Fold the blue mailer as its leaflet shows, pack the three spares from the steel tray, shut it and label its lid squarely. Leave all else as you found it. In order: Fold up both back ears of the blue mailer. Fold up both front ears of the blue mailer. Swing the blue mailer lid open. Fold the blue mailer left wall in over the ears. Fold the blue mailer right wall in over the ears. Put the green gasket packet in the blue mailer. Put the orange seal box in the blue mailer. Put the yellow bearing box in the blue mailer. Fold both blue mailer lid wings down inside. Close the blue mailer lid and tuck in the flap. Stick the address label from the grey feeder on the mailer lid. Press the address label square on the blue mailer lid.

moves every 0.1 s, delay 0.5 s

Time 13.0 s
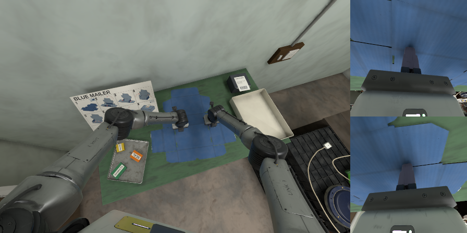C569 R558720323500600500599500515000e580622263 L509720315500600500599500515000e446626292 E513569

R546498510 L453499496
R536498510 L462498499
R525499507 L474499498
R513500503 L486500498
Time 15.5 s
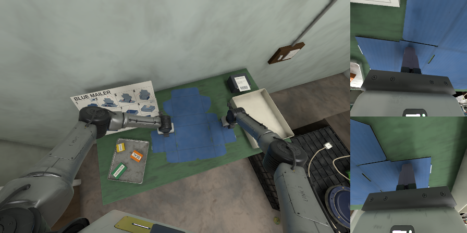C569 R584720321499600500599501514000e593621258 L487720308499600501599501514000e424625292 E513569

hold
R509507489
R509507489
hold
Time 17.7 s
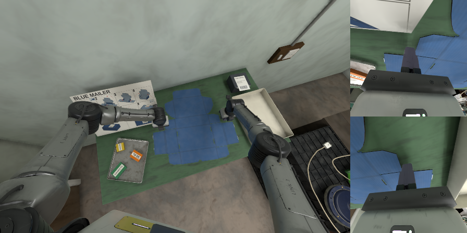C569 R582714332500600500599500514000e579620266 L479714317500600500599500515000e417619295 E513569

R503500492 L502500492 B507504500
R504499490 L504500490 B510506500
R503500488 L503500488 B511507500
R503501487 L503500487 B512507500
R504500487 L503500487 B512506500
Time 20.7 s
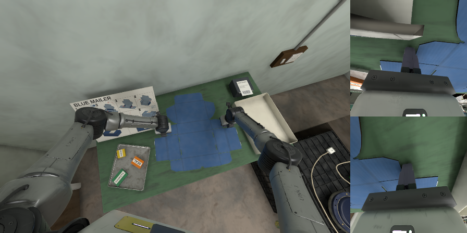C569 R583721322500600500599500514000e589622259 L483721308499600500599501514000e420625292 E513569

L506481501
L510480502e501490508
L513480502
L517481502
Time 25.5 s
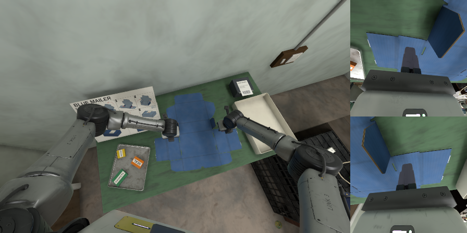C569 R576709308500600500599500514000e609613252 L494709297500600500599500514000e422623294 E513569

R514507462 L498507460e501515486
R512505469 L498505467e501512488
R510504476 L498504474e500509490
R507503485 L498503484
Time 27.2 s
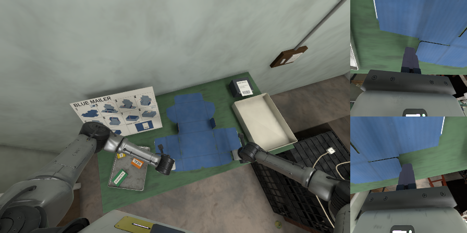C569 R592716270500600500599500514000e628610227 L490716256500600500599500514000e419636281 E513569

L504499500
R499500499 L503494500
R499501499 L503488501e500495506
L504484501e500494508
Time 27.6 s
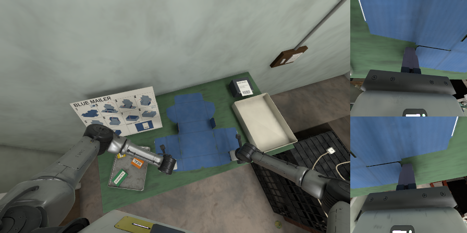C569 R590721270500600500599500514000e625613228 L492721256500600500599500514000e422638279 E513569

L506481502e502494508
L510480502e504495507
L513480502e507495506
L517481503e511496506
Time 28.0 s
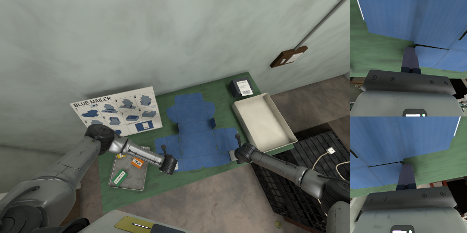C569 R590721270500600500599500514000e625614228 L493719256499600500599501514000e423638279 E513569

L521483503e514497506
L525488504e519499504
L529494504e524501502
L532503505e528504499
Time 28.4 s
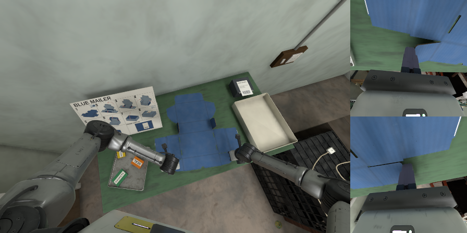C569 R590721270500600500599500514000e625614228 L495712256499600500599501514000e424636282 E513569

L532510504e530505496
L528518504
L524524503
L516526502
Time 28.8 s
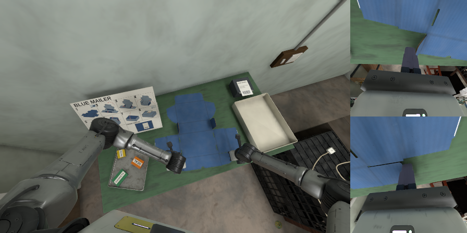C569 R590721270500600500599500514000e625614228 L503705258499600500599501514000e429634284 E513569

L509524501
R498500500 L503518501
R497500500 L500510500
R497499500 L499505500
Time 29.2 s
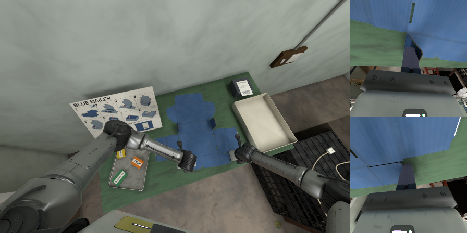C569 R590721270500600500599500514000e625614228 L516710260500600500599500514000e441636283 E513569

R496498500
R496494500
R496489500
R494484499
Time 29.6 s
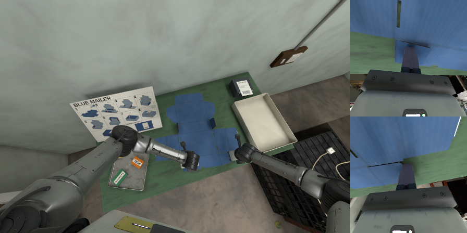C569 R590721270500600500599500514000e625614228 L520719260500600500599500514000e447640278 E513569

R492482499
R489481499e505490501
R486481498
R482482498
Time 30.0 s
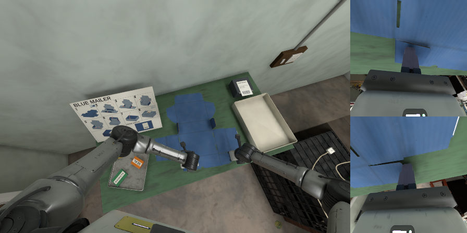C569 R589719270501600500599499514000e625613228 L520719260500600500599500514000e447640278 E513569

R479485497
R474489497
R470494496
R467503495
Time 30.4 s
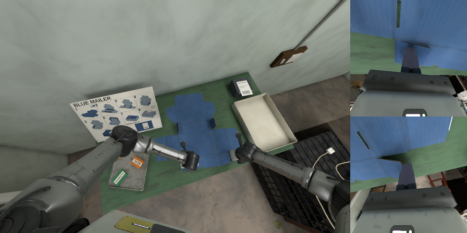C569 R587711270501600500599499514000e628610227 L520719260500600500599500514000e447640278 E513569

R469510495
R470518495e482519512
R475524496e481520511
R483526497e483518508
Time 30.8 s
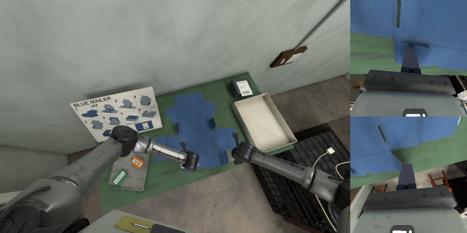C569 R578705269500600500599500514000e628608227 L520719260500600500599500514000e447640278 E513569

R491524497
R497517499
R502507500 L497501500
R512486502 L488486498e488494509
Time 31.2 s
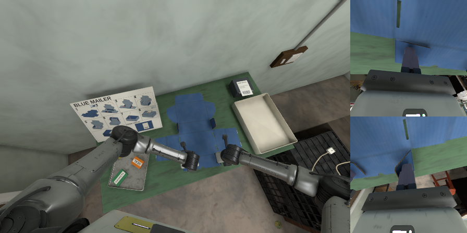C569 R566710267500600500599500514000e623614231 L520719260500600500599500514000e447640278 E513569

R522469505500500499540 L477470495e476489516
R524468517500500500540 L471470486e471492511
R518479529500500500540 L472483476e475499501
R500491538500500500540 L483495466e489507491
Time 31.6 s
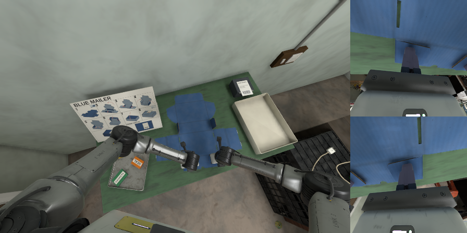C569 R562719266500600500599500514000e617621234 L520719260500600500599500514000e447640278 E513569

R481500540500500500540 L499501464e505512486
R473504533500500500540 L509505468e514513484
R472505521500500500540 L510507475e514510485
R472507511500500500540 L510509486e512507489
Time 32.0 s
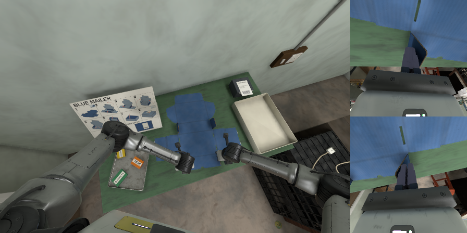C569 R570708271500600500599500514006e623614232 L511709256500600500599500514000e439637282 E513569

R471509507500500500540 L510511496e511504493
R470510507500500500534 L509512502e510503495
R470511506 L509510502
R473511503 L505506500
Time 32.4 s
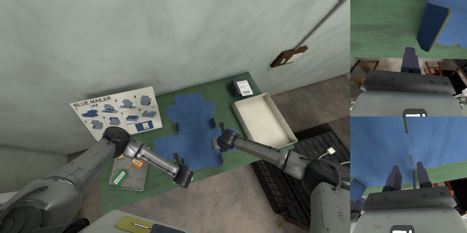C569 R563708285500600500599500514042e616614242 L511710243500600500599500514000e439641277 E513569

R477510502
R485506502 L500500500
R491503501
hold
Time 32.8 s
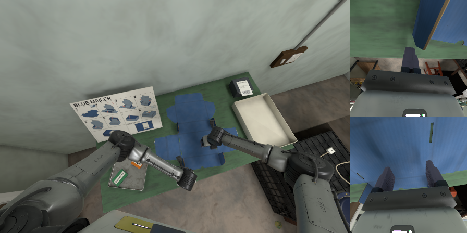C569 R550712289500600499599500514078e606619248 L515715241500600500599500514000e444643273 E513569

R500501500
hold
hold
R500508500
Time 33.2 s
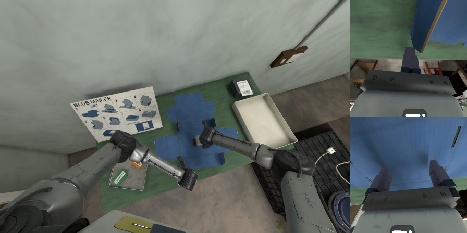C569 R542715290500600499599500514090e599624251 L515715241500600500599500514000e445644273 E513569

R499515500 L500500501
R499516500 L500500504
R500511500 L501499508
R500508500 L501490511
L499481512
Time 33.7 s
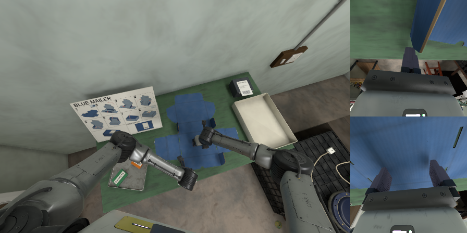C569 R542716290500600500599500514090e598624251 L516715241500600500599500514000e445644273 E513569

L497476514e495489516
L496476518
R500508500500501500500 L496479523499500500500
L495482529498500500500
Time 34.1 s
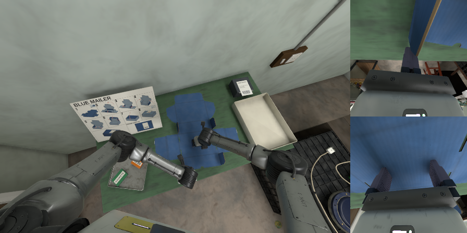C569 R541720290500600500599500514090e595626251 L516715243500600500599500514000e445643273 E513569

L493488535497500500500
L493494538496500500500
L493501537495499500500e489487514
L493507534495499500500
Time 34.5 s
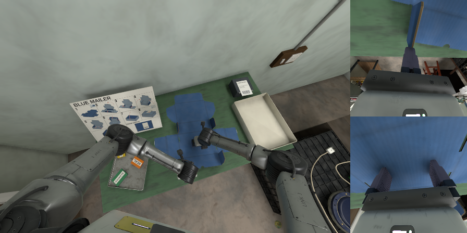C569 R541720290500600500599500514090e595626251 L515705248500600499599500514000e442639279 E513569

L492512531495499500500
L493515524496500500500
L495515516497500500500
L495512509499500500500
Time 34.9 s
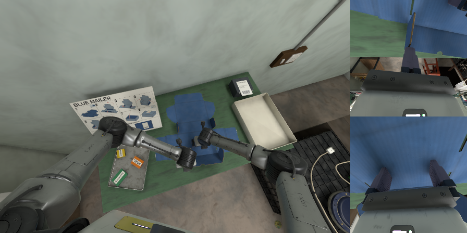C569 R541720290500600500599500514090e595627251 L514699261501600493599499513000e438634286 E513569

L493504511503500501500
L491495519506500501500
L491491535508500501500e494486512
L491491549509500501500e495482515
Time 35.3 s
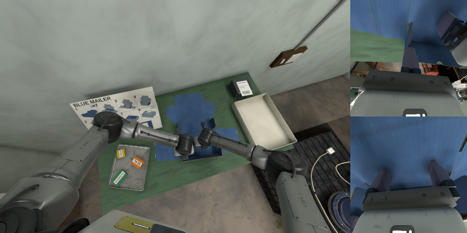C569 R541720289500600500599500514090e595627251 L512701273502599488599500514000e434630289 E513569

L491494556506500501500e496483513
L491498555e498486510
L491500555e500487509
L492500554e503489508
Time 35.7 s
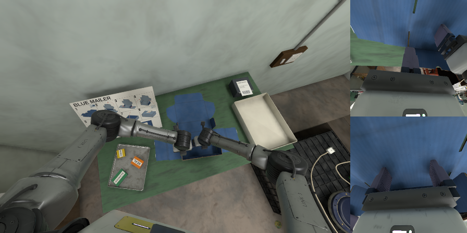C569 R541720290500600500599500514090e595626251 L510701279501600493599500514000e433629291 E513569

L493500551e505491507
L493502547e508494505
L493510541e512499501
L495520534e518505497
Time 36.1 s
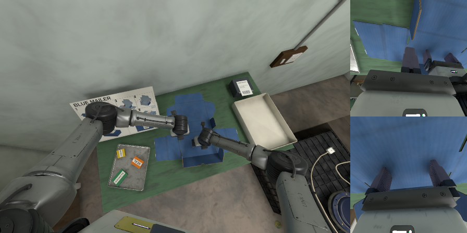C569 R541720290500600500599500514090e595627251 L507699302500600500599500514000e431622296 E513569

L497535519e524514490
L500542505501500500500e526519485
L501531495
L502513491
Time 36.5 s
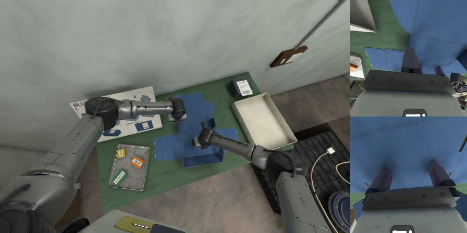C569 R541720290500600500599500514090e595626251 L504699323500600499599500514000e433618299 E513569

L501493490
L500482489
L500476487
L502477482
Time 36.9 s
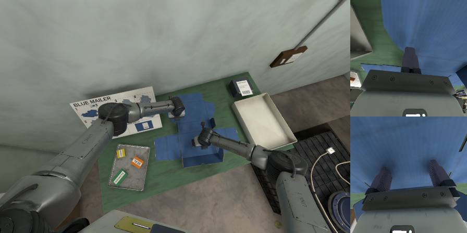C569 R541720290500600500599500514090e595627251 L503714330500600500599500514000e443623295 E513569

L504479475503500501500
L504482470507500501500
L503489464511500502500e491498501
L503495461514500502500
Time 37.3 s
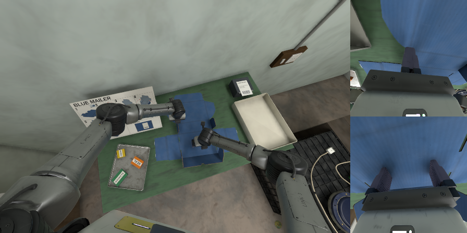C569 R541720290500600500599500514090e595627251 L504710326500600501599500514000e441623295 E513569

L504501461515500503500
L504506463515500503500
L503512467514500503500
L501515472511500502500
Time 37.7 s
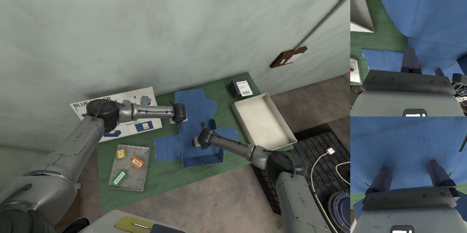C569 R541720289500600500599500514090e595627250 L505700317499600509599499514000e434620297 E513569

L500515482507500501500e509511492
R501504499500501500460 L498512490
R504486496500501500460e513491500 L497508498
R507466492500501500460e525480499
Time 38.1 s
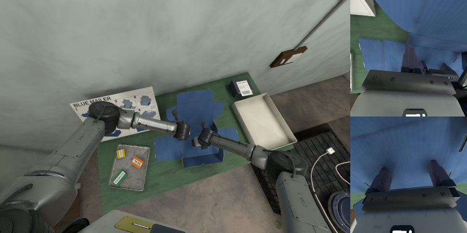C569 R541720290500600500599500514090e595627251 L508698303496595531599500514000e433622296 E513569

R510459491501500500460
R510466491502500500462 L499505504501500501500
R511474490503500501500
R515477488505500501500
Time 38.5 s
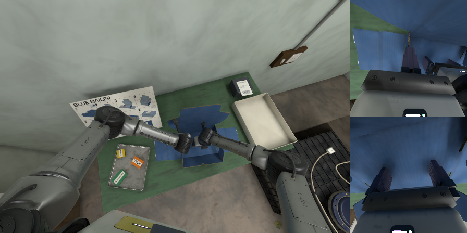C569 R542719289500600500599500514090e596626251 L508701296496592538599499514000e437626293 E513569

R528477484508500501500
R539477479512500502500
R543485480513500502500e540480458
R538493483511500501500
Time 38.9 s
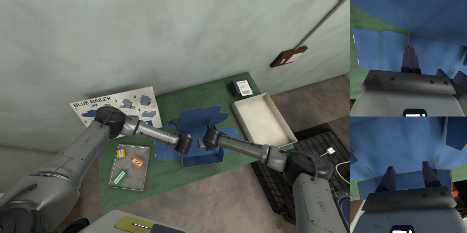C569 R545705285500600502599500514055e606619249 L508701296495592538599499514000e437626293 E513569

R525498490508500501500 L497505503
R514500494505500501500
R505501498
hold
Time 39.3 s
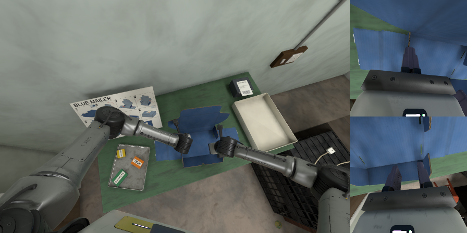C569 R558695278498599516599500514039e620612238 L508701296495592538599499514000e437626293 E513569

hold
hold
hold
hold
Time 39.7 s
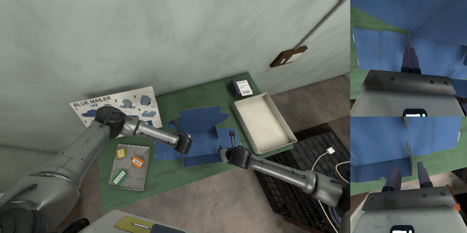C569 R568694274496597526599500514039e629608226 L508702296495592538599499514000e437626293 E513569

R499501502
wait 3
R500512503 L498506501
R499526505 L498508498
R498535507 L498509496
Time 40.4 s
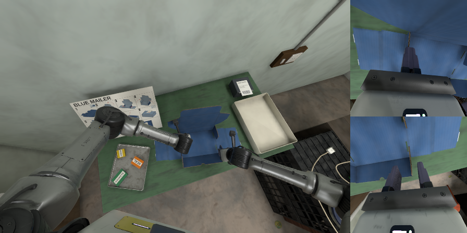C569 R568694274496597526599500514039e629608226 L508702296495592538599499514000e437626293 E513569

R498536508e485517510 L498508497
R499531510 L499507498
R499522512
R498511516
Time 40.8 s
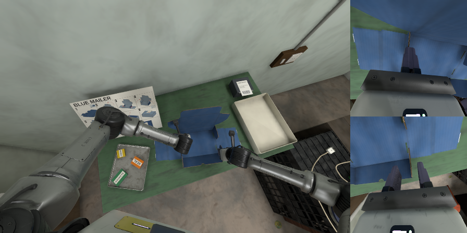C569 R568698275497597526599500514039e629609226 L508702295495592538599499514000e437626293 E513569

R497504520
R497503521497500500500
R497505519494500499500
R497509517490500498500
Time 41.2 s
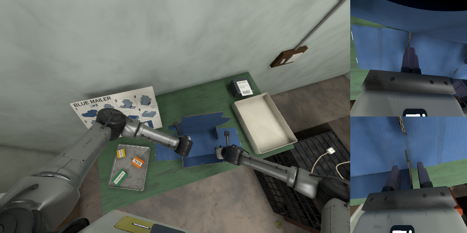C569 R568711279496597526599500514039e623616230 L509703293495592539599500514000e438627292 E513569

R498511514487500498460
R498514511486500498500
R498514508487500498500
R498510504492500499500e485502514
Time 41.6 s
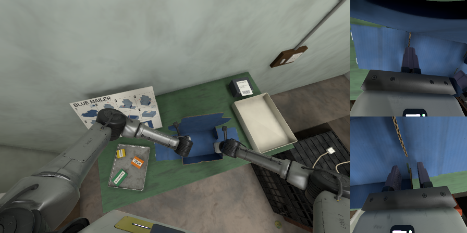C569 R567713286497597523599500514039e619617235 L509703293495592539599500514000e438628291 E513569

R499505500497500500500
hold
hold
hold
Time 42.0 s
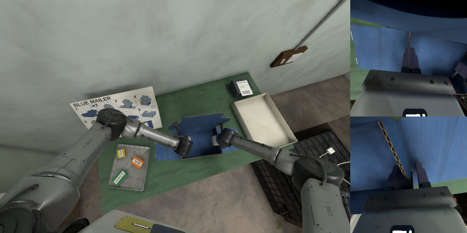C569 R566718292500600505599500514031e611618245 L509703293495592539599500514000e438628291 E513569

L498503501
L496497499
L494490497
L490492494498500500500
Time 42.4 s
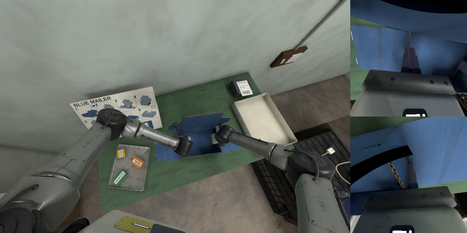C569 R565719293500600500599500513003e607618249 L509703293495592539599500514000e438628291 E513569

L483501491496500500500
R502502498 L472510488492500499500e474499499
R504502499 L464514486489500498500e466498498
R506502499 L458517486487500498500e460497496
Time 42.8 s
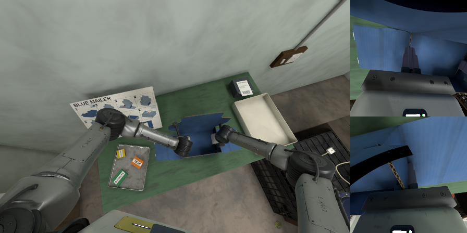C569 R566719293500600500599500513002e607618249 L508702293495592539599500514000e437627291 E513569

R508502499 L455519484486500498500e458496493
R509502500 L455520485486500498500e459495492
R507502500 L456519486486500498500e463494491
R506502500 L464515489489500499500e470494493
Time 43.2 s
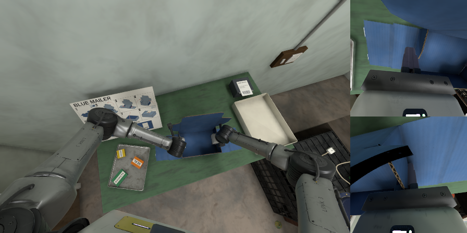C569 R566719293500600500599500513002e607618249 L499703289496595531599500514000e430627292 E513569

L473511492491500499500e479495494
L484508494494500499500e487497496
L491504496497500500500
L496502498
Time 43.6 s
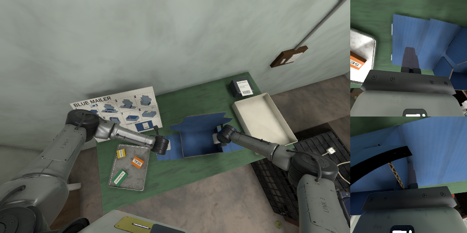C569 R568719293499600500599501513002e608617248 L480711283499599512599500514000e413625289 E513569

hold
hold
hold
L501506501
